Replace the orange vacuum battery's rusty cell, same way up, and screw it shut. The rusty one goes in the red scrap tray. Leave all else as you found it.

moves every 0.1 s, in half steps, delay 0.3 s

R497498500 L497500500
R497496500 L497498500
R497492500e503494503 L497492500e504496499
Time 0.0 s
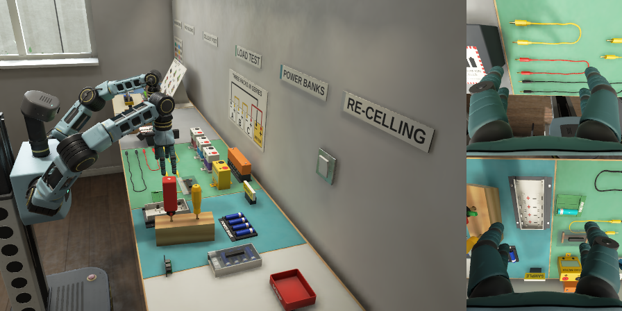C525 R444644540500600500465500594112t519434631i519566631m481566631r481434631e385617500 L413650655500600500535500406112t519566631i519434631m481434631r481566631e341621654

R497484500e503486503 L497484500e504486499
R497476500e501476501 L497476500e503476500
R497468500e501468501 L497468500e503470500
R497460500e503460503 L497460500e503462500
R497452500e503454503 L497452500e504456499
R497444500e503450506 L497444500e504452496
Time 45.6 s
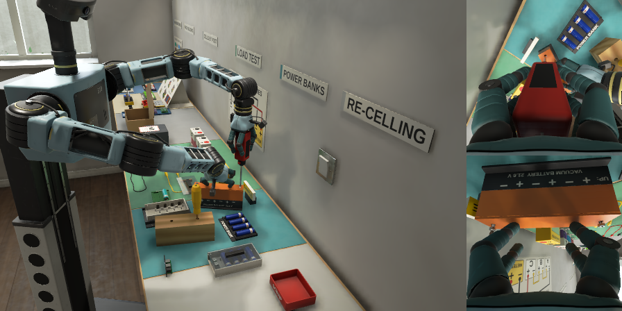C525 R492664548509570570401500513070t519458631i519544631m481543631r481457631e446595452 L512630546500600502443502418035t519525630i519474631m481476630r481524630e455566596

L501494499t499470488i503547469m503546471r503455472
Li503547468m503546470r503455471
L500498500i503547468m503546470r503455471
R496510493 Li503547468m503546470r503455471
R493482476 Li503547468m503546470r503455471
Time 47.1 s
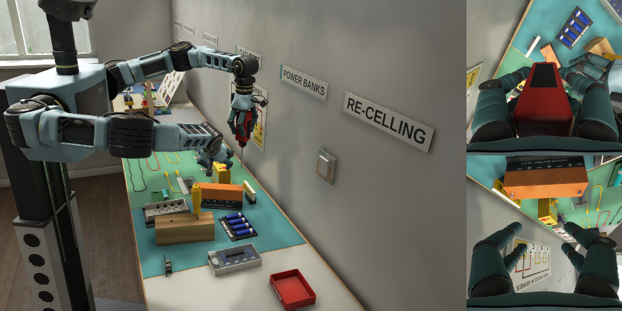C525 R490635536510571570401500513063t519459631i519539631m481538631r481462631e445576436 L512611546500600502443502418035t519525630i519474631m481476630r481524630e454560596

R435442390 L446472455501482499500i503547468m503546470r503455471e493478496
R421474367501498501500 L419504431500474500500i503547468m503546470r503455471e494484500
R421490359 L402530417500468500500i503547468m503546470r503455471e499490496
R436498353 L392544409500464500500i503547468m503546470r503455471e503498489
R464502351 L390550409500462500500i503547468m503545470r503455471e506496477
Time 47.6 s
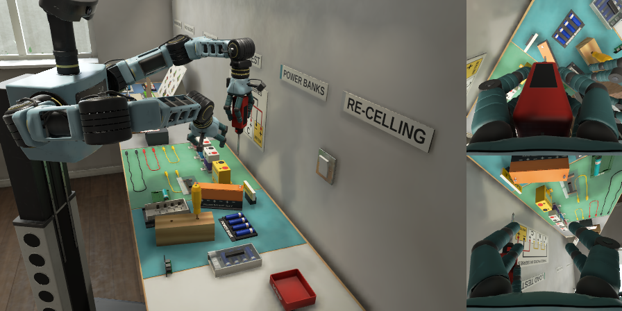C525 R482612522510571570401501513069t519458631i519543631m481542631r481458631e437562422 L507599542501600502450502414035t519525630i519474631m481476630r481524630e452554594

R508502356 L391550411499462501500i503547468m503545470r503455471e508496468
R544510365 L392550412499462501500i503547468m503545470r503455471e509494458
R563536381 L391550411499462501500i503547469m503545471r503455472
R558572402 L391548411499462501500i503547469m503545471r503455472
R536612440 L391548411499462501500i503547469m503545471r503455472
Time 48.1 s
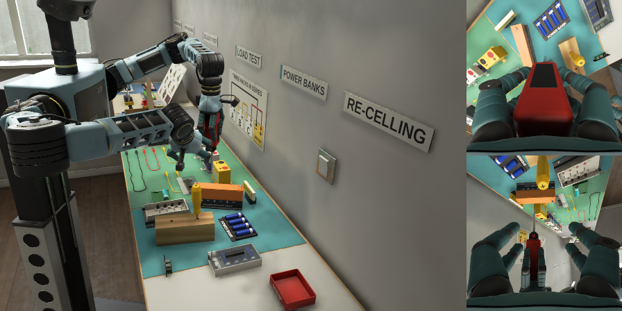C525 R475612489509570571401500513069t519458631i519543631m481542631r481458631e416567398 L483609522501600503475503403035t519525630i519474630m481476630r481524630e452551592

R515640472 L391550414499462501500i503547469m503545471r503455472
R502650493e524546513 L397556419499464501500i503547469m503545471r503455472
R497642500 L412560432497470500500i503547469m503545471r503455472
R496618501 L444564457497480500500i503547469m503545471r503455472
R496588501 L472558480i503547469m503545471r503455472
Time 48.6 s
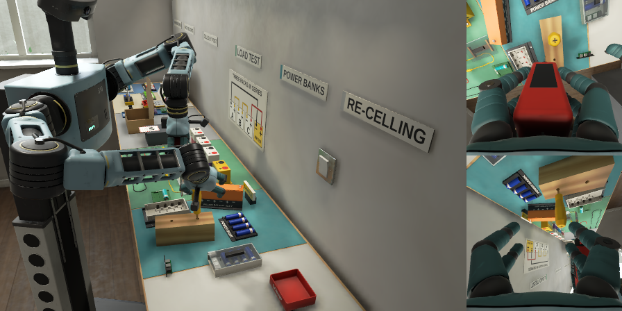C525 R484632473508570571401499512069t519458631i519543631m481542631r481458631e414576397 L460620502500600503504503400035t519525630i519474631m481476630r481524630e454550577

R499550501 L490538496i503547469m503545471r503455472
Li503547469m503545471r503455472
R497504503 Li503547469m503545471r503455472
Li503547469m503545471r503455472
Li503547469m503545471r503455472
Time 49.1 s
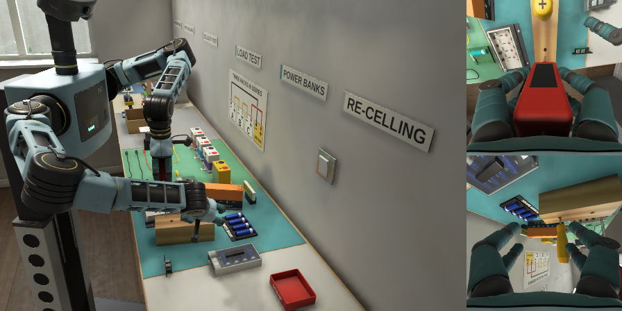C525 R484653473508570571401499512069t519458631i519543631m481542631r481458631e418584399 L451632494499600503516503401035t519525630i519474631m481476630r481524630e455554566

Li503547469m503545471r503455472
L497498503i503547469m503545471r503455472
R500498506 Li503547469m503545471r503455472
L496496504i503547469m503545471r503455472
R500498506 Li503547469m503545471r503455472
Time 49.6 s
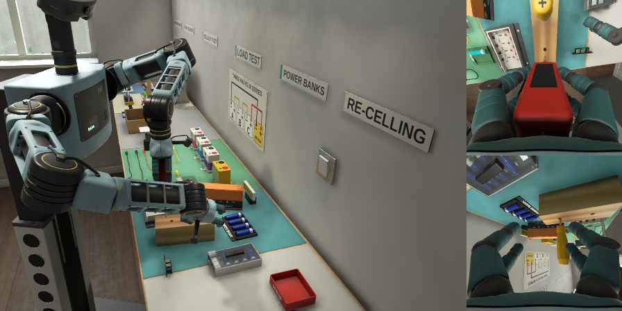C525 R484654473509570570401500512069t519458631i519543631m481542631r481458631e418585399 L450632494499600502516502401035t519525630i519474631m481476630r481524630e455554566

Li503547469m503545471r503455472
Li503547469m503545471r503455472
R497500503 Li503547469m503545471r503455472
Li503547469m503545471r503455472
L506500506500498500500i503547469m503545471r503455472
L520504509i503547469m503545471r503455472
L525510509499496499500i503547469m503545471r503455472
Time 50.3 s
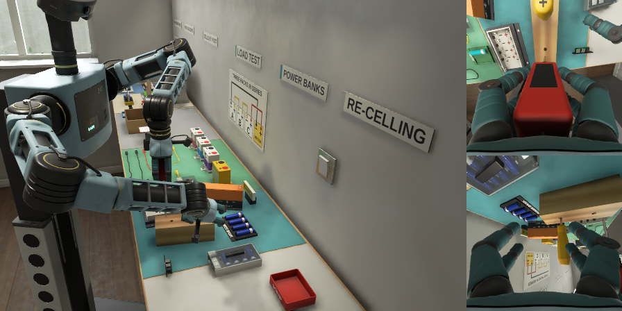C525 R484654474509570570401500512069t519458631i519543631m481542631r481458631e419585400 L450632494499600502516502401035t519525630i519474631m481476630r481524630e455554566

L520518506i503547469m503545471r503455472e503506503
L510522504i503547469m503545471r503455472e501504499
L503520503i503547469m503545471r503455472
L497514503i503547469m503545471r503455472
Li503547469m503545471r503455472
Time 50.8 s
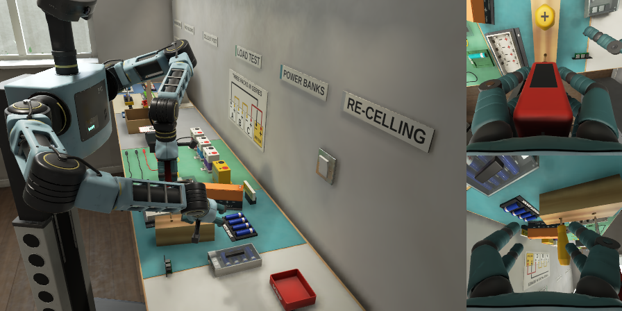C525 R484654474509571570401500512069t519458631i519543631m481542631r481458631e419585400 L454635495499600502518502402035t519525630i519474631m481476630r481524630e456555567

L497500503i503547469m503545471r503455471
Li503547469m503545471r503455471
Li503547469m503545471r503455472
Li503547469m503545471r503455472
L497508503i503547469m503545471r503455472
L497526503i503547469m503545471r503455471
L497544503i503547469m503545471r503455471
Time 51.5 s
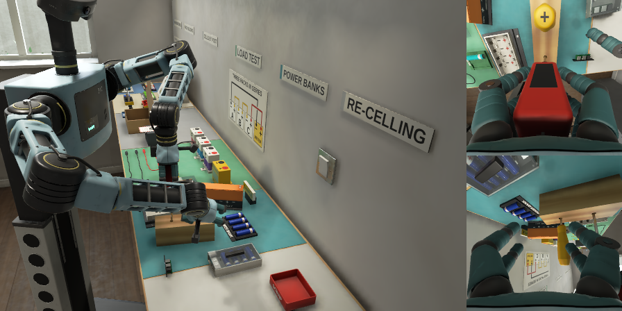C525 R484654474509570570401500512069t519458631i519543631m481542631r481458631e419585400 L455638495499600502518502402035t519525630i519474631m481476630r481524630e456556566

L497554503i503547469m503545471r503455471
L497552503i503547469m503545471r503455472
L497542503i503547469m503545471r503455472
L497528503i503547469m503545471r503455471
L497518503i503547469m503545471r503455471
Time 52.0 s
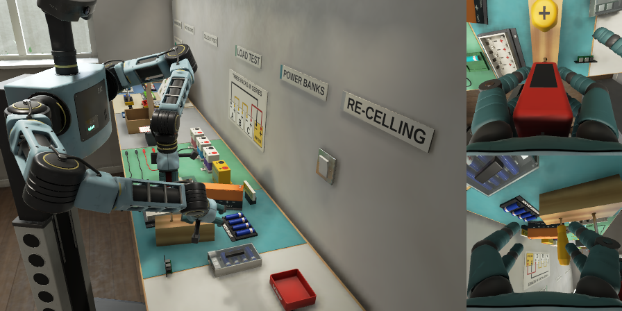C525 R484654474509570570401500512069t519458631i519543631m481542631r481458631e419585400 L455645495499600502518502402035t519525630i519474631m481476630r481524630e457559565

L497510503i503547469m503545471r503455471
L500504503i503547469m503545471r503455471
Li503547469m503545471r503455471
Li503547469m503545471r503455471
L497498503i503547469m503545471r503455471
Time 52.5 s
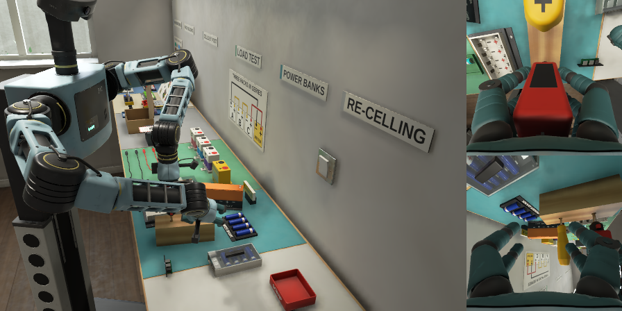C525 R484654474509570570401500512069t519458631i519543631m481542631r481458631e419585400 L454652495499600502518502402035t519525630i519474631m481476630r481524630e458563563

Li503547469m503545471r503455471
L497500503t500484496i502528489m502526490r502474490
Lt500500501i500499500m500499500r500501500
Lt500502500i500498500m500498500r500502500
Lt500504500i500496500m500496500r500503500
Lt500510500i500490500m500489500r500510500
Lt500513500i500487500m500486500r500513500
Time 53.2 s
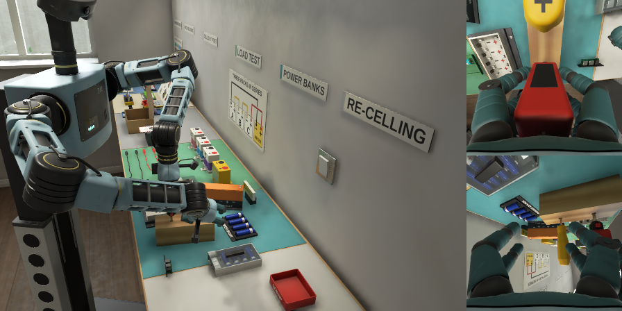C525 R484654474509570570401500512069t519458631i519543631m481542631r481458631e419585400 L454652495499600502518502402038t519527631i519473631m481474631r481527631e458563563

Lt500509500i500491500m500490500r500511500
Lt500503500r500505500
hold
hold
hold
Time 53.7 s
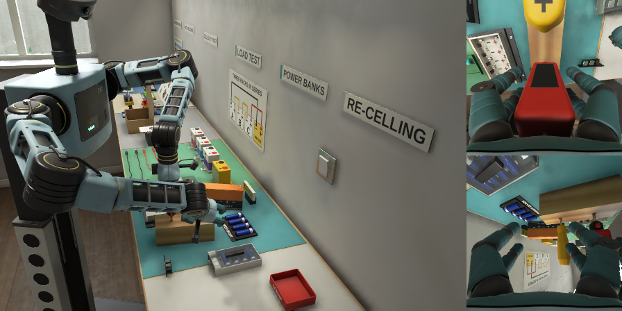C525 R484654474509570570401500512069t519458631i519543631m481542631r481458631e419585400 L454652495499600502518502402062t519539631i519461631m481462631r481539631e458563563

hold
R493498465 L499472501
R491496428 L499444501
R487496406 L499410501
R489496414 L497392503
R492496446 L497386503
R496498476 L499392504
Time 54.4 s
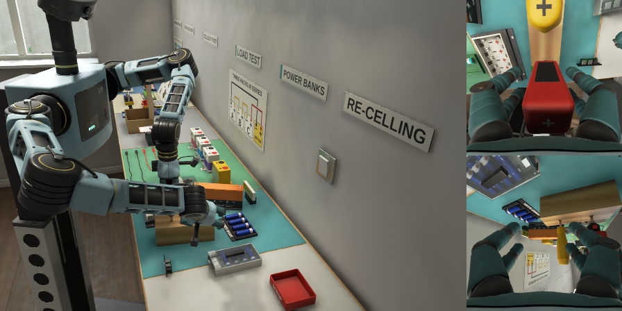C525 R484654468509571570401500512069t519458631i519543631m481542631r481458631e416585398 L455648495500600501518502402062t519539631i519461631m481461631r481539631e457561564

L499412504
L499432504
L497458503
hold
hold
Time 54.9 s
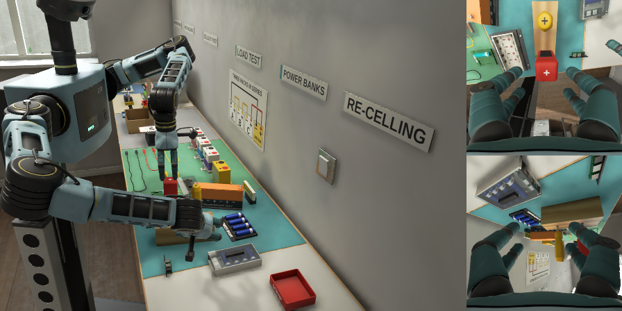C525 R483653456509570571401500512069t519458631i519543631m481542631r481458631e411585395 L455625495500600501518501402062t519539631i519461631m481461631r481539631e454551569

hold
hold
B500499502
B500497509
B500495519
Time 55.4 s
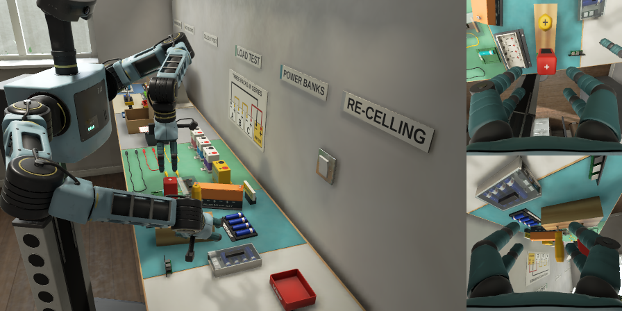C525 R483653456509570570401500512069t519458631i519543631m481542631r481458631e411585395 L454620495500600502518502402062t519539631i519461631m481461631r481539631e454549570

B500492529
L499500501 B500488538
B500486547
B500484555
B500482562
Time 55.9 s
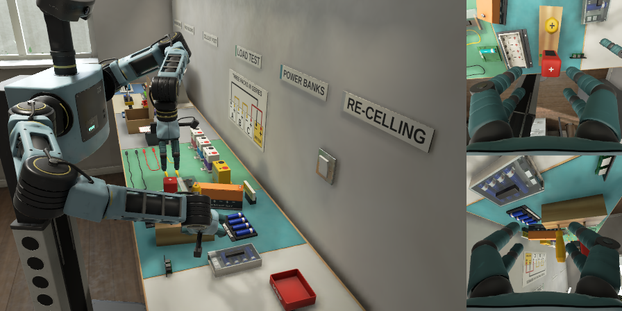C525 R486653461504570571400500506069t519458631i519543631m481542631r481458631e417585395 L455620498499600502524502403062t519539631i519461631m481461631r481539631e451549572

B500479568
B500478573
B501477577
B501477579
B501476580
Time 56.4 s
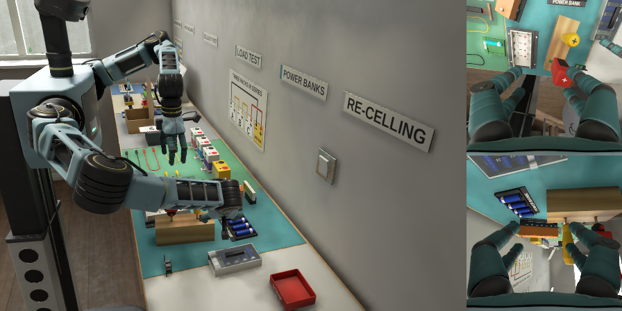C525 R495653480488571570401500483069t519458631i519543631m481542631r481458631e441585399 L457620509499600501545502411062t519539631i519461631m481461631r481539631e437549579

B500476580
B500477579
B501478576
R496498501 B501479572
B500480568
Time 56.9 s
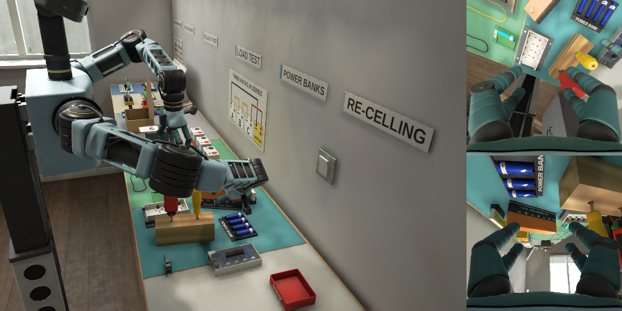C525 R501654506467570563411500454069t519458631i519543631m481542631r481458631e472585413 L455620523499600501570502428062t519539631i519461631m481461631r481539631e415549583

B500482562
B500484554
B500486546
B500489537
B500492528
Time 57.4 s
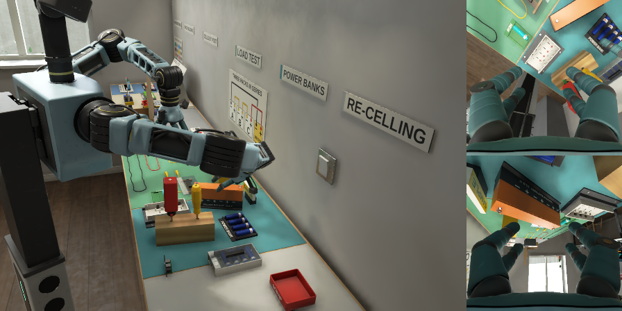C525 R498654530452570553426500433069t519458631i519543631m481542631r481458631e496585433 L451620534498600501586502449062t519539631i519461631m481461631r481539631e395549582

B500495518
B500497509
hold
hold
R497500506497490483500t500503500i500496500m500497500r500503500
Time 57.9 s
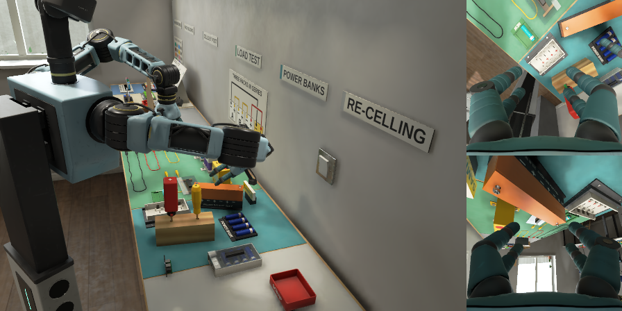C525 R496654539447571547433500425069t519458631i519543631m481542631r481458631e505585445 L448620538498600501591502458062t519539631i519461631m481461631r481539631e386549580

R497500514492480466500t500504500i500495500m500495500r500505500
R494502523487468449500i500495500
R494502528481460437500t500503500i500495500m500495500r500505500
R494502531477452433500t500514498i500478497m500479497r500521497
R495502532473448435500t500506499i500490499m500490499r500510499
